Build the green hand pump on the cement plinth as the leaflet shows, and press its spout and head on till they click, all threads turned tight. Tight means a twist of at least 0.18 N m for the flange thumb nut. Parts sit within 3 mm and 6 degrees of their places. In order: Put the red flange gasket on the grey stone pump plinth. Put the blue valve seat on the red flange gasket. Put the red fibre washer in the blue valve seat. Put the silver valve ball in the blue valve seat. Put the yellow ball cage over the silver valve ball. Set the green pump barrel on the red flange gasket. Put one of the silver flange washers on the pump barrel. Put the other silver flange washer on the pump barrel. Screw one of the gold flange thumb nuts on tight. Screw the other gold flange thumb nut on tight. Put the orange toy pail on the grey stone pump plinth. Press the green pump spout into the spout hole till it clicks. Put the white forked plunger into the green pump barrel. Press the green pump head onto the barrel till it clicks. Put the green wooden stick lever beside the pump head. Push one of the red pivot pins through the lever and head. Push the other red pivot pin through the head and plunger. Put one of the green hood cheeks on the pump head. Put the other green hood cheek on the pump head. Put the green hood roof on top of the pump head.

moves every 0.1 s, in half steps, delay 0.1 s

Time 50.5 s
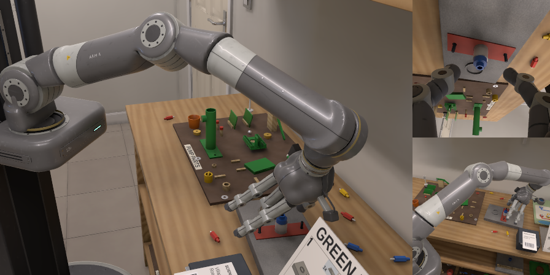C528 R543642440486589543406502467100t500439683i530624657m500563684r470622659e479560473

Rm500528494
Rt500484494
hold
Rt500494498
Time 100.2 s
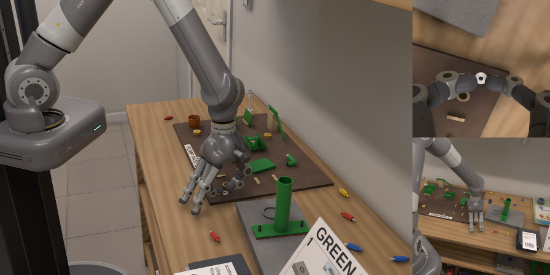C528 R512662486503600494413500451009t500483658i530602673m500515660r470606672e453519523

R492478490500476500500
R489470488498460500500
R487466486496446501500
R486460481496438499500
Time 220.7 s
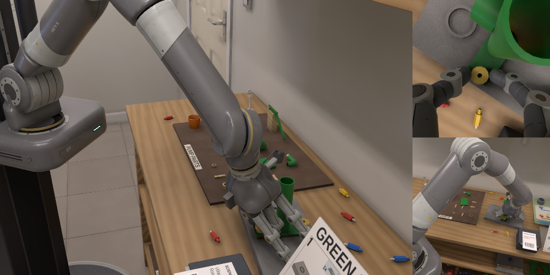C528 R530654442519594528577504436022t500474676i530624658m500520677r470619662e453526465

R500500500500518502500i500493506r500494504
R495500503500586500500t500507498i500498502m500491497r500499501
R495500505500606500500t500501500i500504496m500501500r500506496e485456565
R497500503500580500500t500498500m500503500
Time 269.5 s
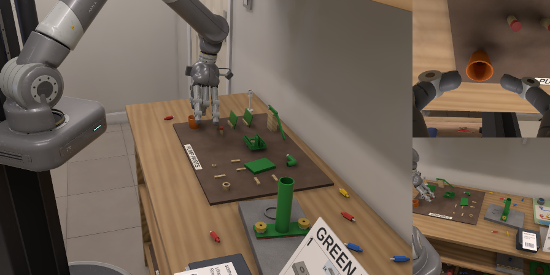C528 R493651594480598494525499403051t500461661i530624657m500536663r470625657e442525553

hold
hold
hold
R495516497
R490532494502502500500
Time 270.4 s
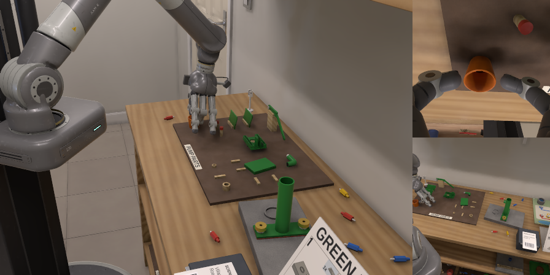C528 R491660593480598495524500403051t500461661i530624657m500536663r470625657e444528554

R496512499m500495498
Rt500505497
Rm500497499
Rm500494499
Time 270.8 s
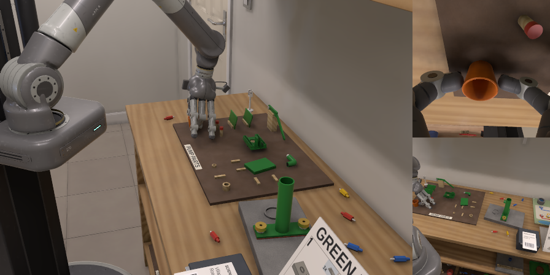C528 R490663593480598495524500403043t500466658i530624657m500532661r470625657e444528555

hold
Rt500506501m500495500
Rt500502500m500499500
Rt500504499i500497503m500497498r500498502
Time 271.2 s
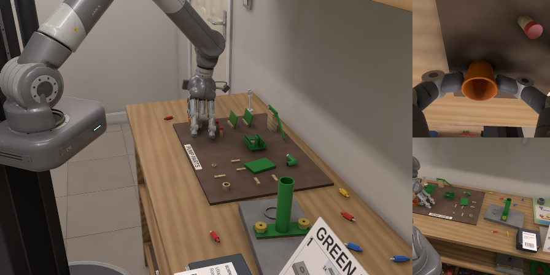C528 R490663593480598495524500403037t500468658i530624657m500528661r470625657e444528555

Ri500493506m500495497r500493506
R500498500t500504498i500493506m500494497r500492507
R500492500t500503499i500492506r500492507
R500486500i500492506r500492506
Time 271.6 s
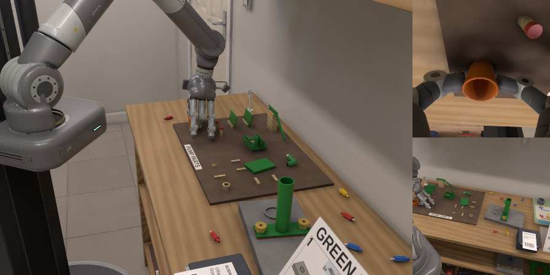C528 R490662593480598495524500403036t500469658i530618662m500528660r470619662e444528555

R500482498i500492506
R500482498i500492505r500495503
R500488500i500492505r500495503
Ri500493504r500494503
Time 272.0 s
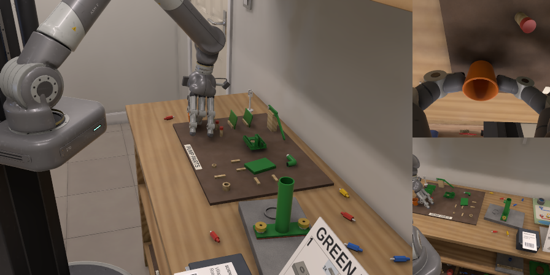C528 R490659593480598495524500403036t500469658i530609669m500528660r470611668e442526554

Ri500493504m500495499r500493504
Ri500494503r500494504
R500496498500498500500r500494503
R503486487500494500500
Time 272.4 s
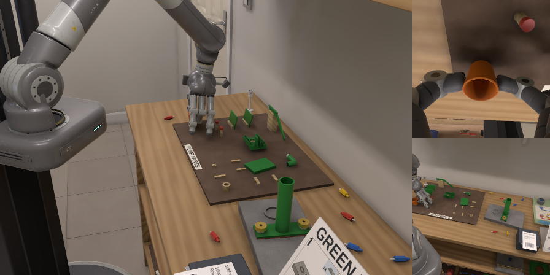C528 R490659593480598495524500403036t500469658i530601673m500528660r470604672e442526553

R509474474502490500500
R518472451502482500500
R527478429502474498500
R533488409502470498500
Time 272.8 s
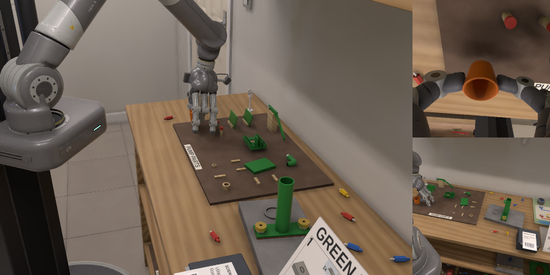C528 R493654585481598494535501406036t500469658i530600674m500528660r470600674e442522547

R539492395502470498500
R541494387502470498500
R542494384502470500500
R542496382500470500500
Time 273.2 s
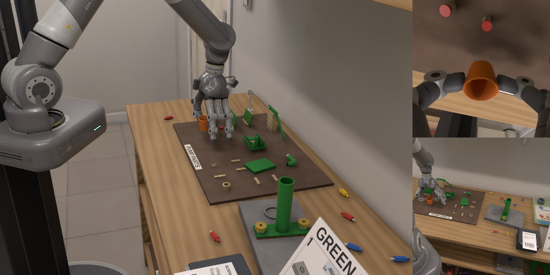C528 R502652562485598492556502417036t500469658i530600674m500528660r470600674e445518536

R542496382500470498500
R540496385500468498500
R540496385500468498500
R542496384500470498500
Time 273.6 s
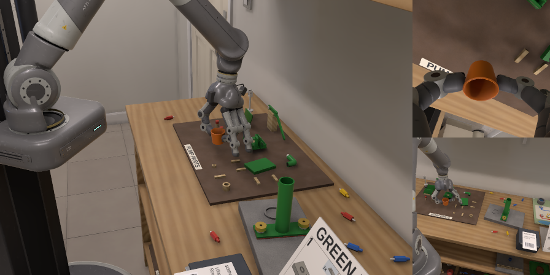C528 R511651536488599490574502433036t500469658i530600674m500528660r470600674e449517525

R542496382500470498500
R542496384498470498500
R542496384498470500500
R542496384498470500500
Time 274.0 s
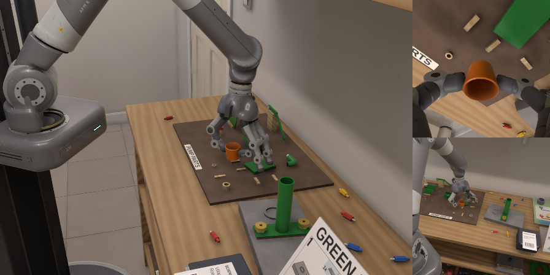C528 R521650511491599487588502452036t500469658i530600674m500528660r470600674e454518514

R542496382498470498500
R542494384498470498500
R541496387498470500500
R539498395498470500500
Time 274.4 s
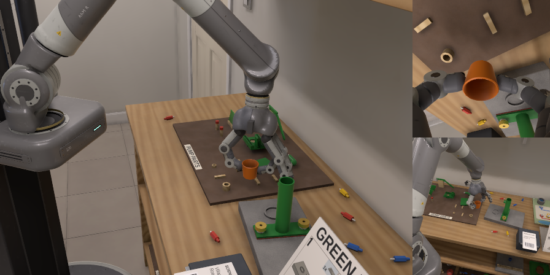C528 R531649485494599484596502474036t500469658i530600674m500528660r470600674e458521503

R534502404498470498500
R529508418498474498500
R522516434498480498500
R515524458498488498500
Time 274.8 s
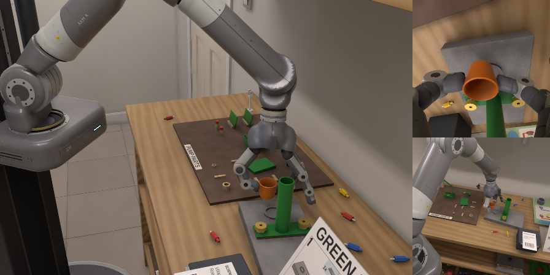C528 R538651465497598483600502494036t500469658i530600674m500528660r470600674e462525494

R509524477
R504516491500498500500
hold
hold
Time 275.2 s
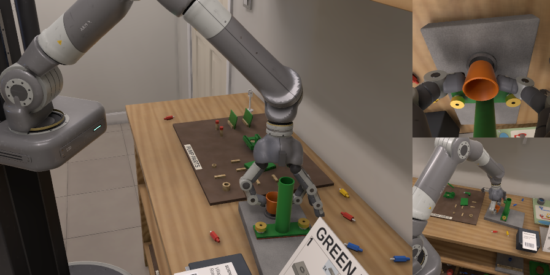C528 R540655461498598482600502499036t500469658i530600674m500528660r470600674e464528492

hold
R500502502498500498500
R500506502497502497500
R500510502
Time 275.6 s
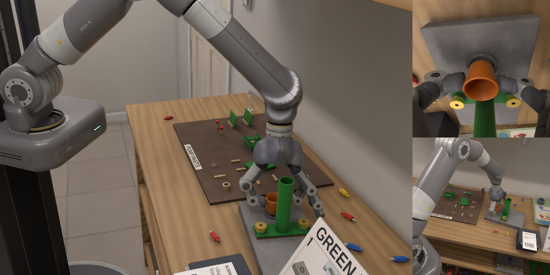C528 R540655461499598481600501498036t500469658i530600674m500528660r470600674e464528492

R500512500500500500500
hold
R500502500
hold
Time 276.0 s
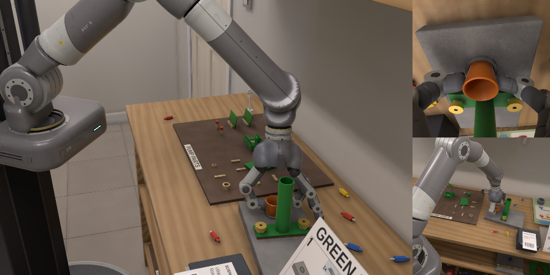C528 R540657461499598481600500498036t500469658i530600674m500528660r470600674e465529492

hold
Rm500496499
Rt500501500m500499500
Rt500499500m500501500
Rt500498500m500502500
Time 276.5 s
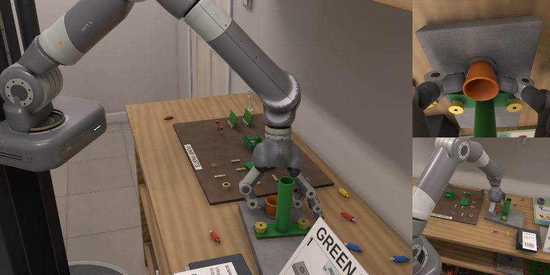C528 R540657461499598481600500498037t500468658i530600674m500529661r470600674e465529492

Rt500496500m500503500
Rt500495500m500504499
Ri500512493m500505499r500512493
Ri500518489m500503499r500516491
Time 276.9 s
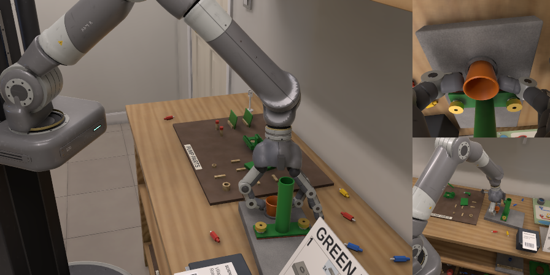C528 R540657461499598481600500498045t500464658i530602673m500533660r470602673e465529492

R500496500t500499500i500519487r500516490
R499478504i500513490r500514490
R500456510i500508493r500509492
R502444518500506500500i500505496r500507494
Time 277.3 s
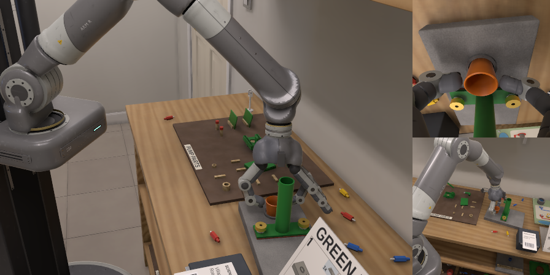C528 R540652462499598481600500498048t500463658i530621660m500534660r470622660e463526493

R508444527502514498500t500504500i500504497m500496500r500503497
R517456548505528495500t500511500m500488500
R523468567507542492500t500511500
R531486585507548492500t500506500m500495500
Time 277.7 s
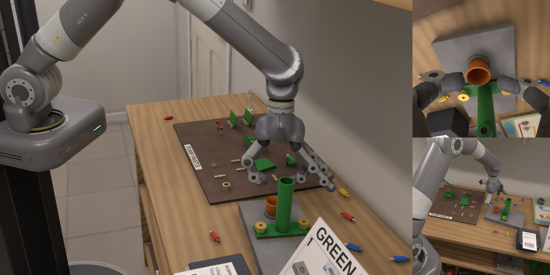C528 R544642472500599484597497477032t500471658i530625656m500526660r470621660e460523498

R536500599507552494500t500503500m500496500
R539514606507552494500t500502500
R542520608507552492500
R540522608509552494500t500499499
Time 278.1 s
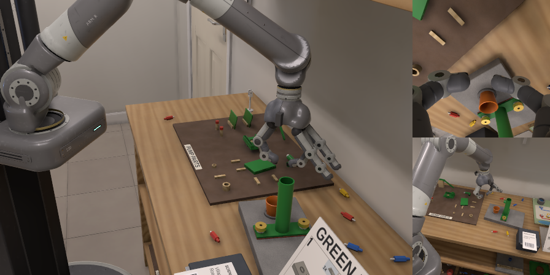C528 R552644495499599489580494441025t500474658i530625656m500522660r470621660e466529509

R539522602509552494500t500501499i500496504m500496499r500501499
R535524593507552494500i500499501m500499500r500503497
R531526585507550496500t500503499i500496503m500496498r500501499
R526528570507548496500t500502500i500501499m500502500r500505496
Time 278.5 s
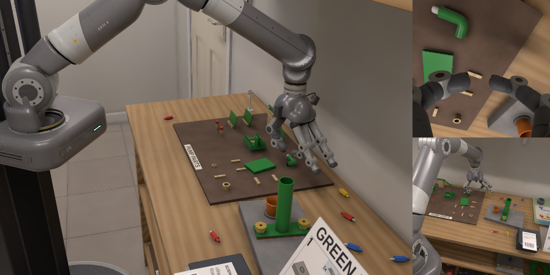C528 R559650516499600495551496414022t500474657i530622659m500520659r470620661e471537519

R522532553507542496500i500504497m500502501
R513530532505528497500i500505496
R506528517504512499500i500503497r500502498
R504516507502504500500i500501499
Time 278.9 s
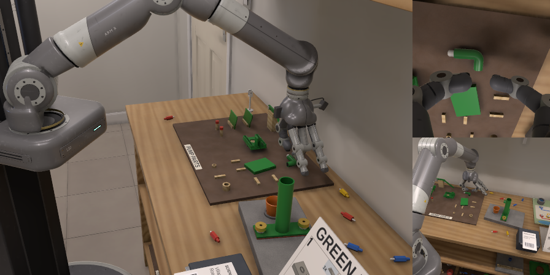C528 R562656525499600499530499405023t500476658i530624658m500522660r470625657e474544523

R500506502
hold
hold
R502512498
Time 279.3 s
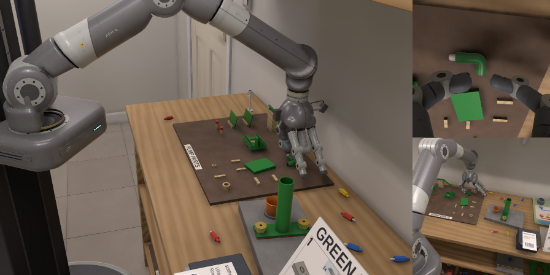C528 R562657525500600499530499405023t500476658i530624657m500522660r470625657e474544523

R500526498502498500500
R500534498
R500532498
R500526500
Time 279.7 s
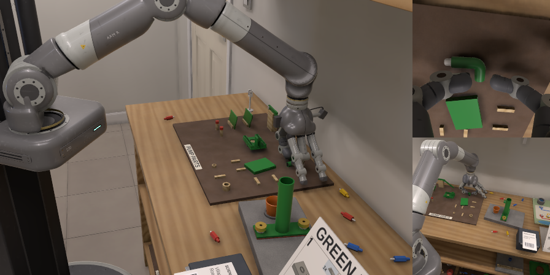C528 R562664525499600500531500405023t500476658i530624657m500522660r470625657e476547522

R500518500t500504500m500496500
Rt500505500m500495500
Rm500495500
Rt500504500m500495500
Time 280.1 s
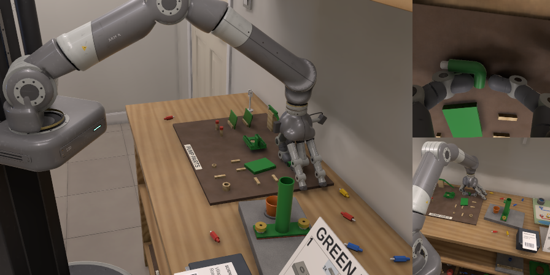C528 R563666525500600500531500405015t500479658i530624657m500518660r470625657e477548522

Rt500503500m500495500
Rt500503500m500498500
Rt500499499i500499501m500498498r500499501
Rt500501498i500494505m500495496r500494505
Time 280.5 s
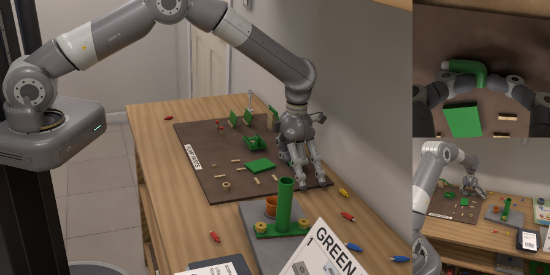C528 R562666525500600500531500405012t500481658i530624657m500516661r470625657e477548522

Ri500493506m500494496r500493506
R500496500t500503499i500492506m500494498r500493506
R500490500t500503499i500492506r500492506
R500486500i500492506r500492506
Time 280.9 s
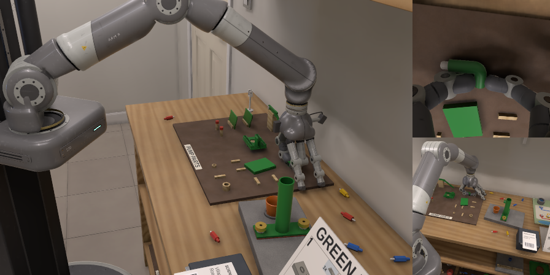C528 R563665525500600500531500405011t500480657i530616664m500514660r470617664e477547522

R498486500t500504499i500492505r500492506
R500490500i500492505r500492505
Ri500492505r500492505
Ri500492505m500494497r500493504
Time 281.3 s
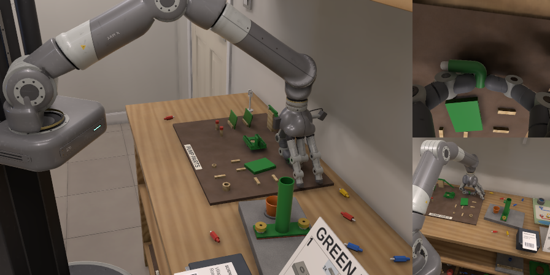C528 R562663525500600500531500405010t500481658i530606670m500514660r470607671e476546522

Ri500492505r500493504
R498496500
R497480505501492496500i500495502r500495502
R492462512502484489500
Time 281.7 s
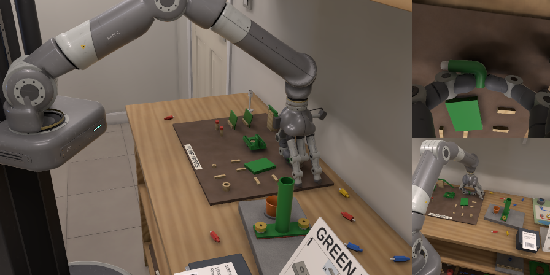C528 R562661525501600500533500406010t500481658i530599675m500514660r470600674e475545522

R477448526502472481500r500497501
R459446540503460475500i500497501r500496502
R440456552500456471500
R423470562498458472500
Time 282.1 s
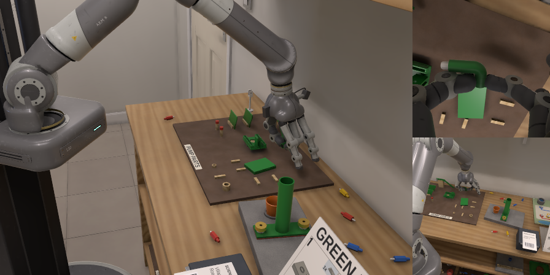C528 R554651533518598504557493418010t500481658i530595676m500514660r470596676e461526521

R411484573494458475500
R404494576493458477500
R402504577488456484500
R402508575486456493500
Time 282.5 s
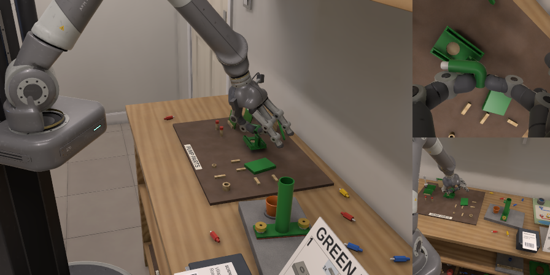C528 R534649550533594508578477441010t500481658i530595676m500514660r470595677e444513525

R404512574484456503500
R405516572482456512500
R409522563484464522500
R417528553486472528500
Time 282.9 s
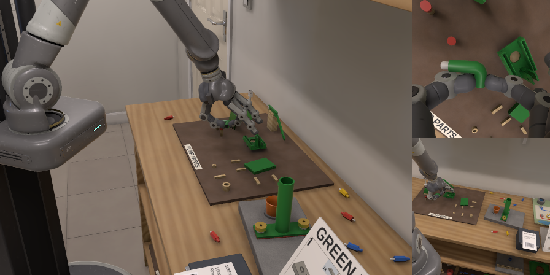C528 R513652565525597506593478472010t500481658i530595676m500514660r470595677e437511532

R432534537489482527500
R445540522492494528500
R463538508495500524500
R479534496497500515500
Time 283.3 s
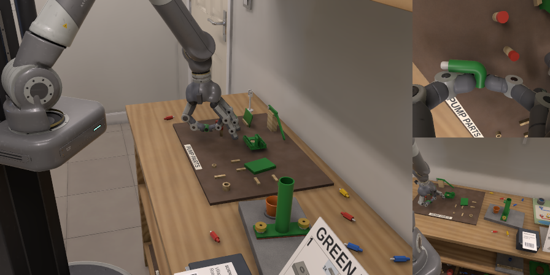C528 R500660570506600500598494480010t500481658i530595676m500514660r470595677e442516536

R489522494500500508500
hold
hold
R500506498
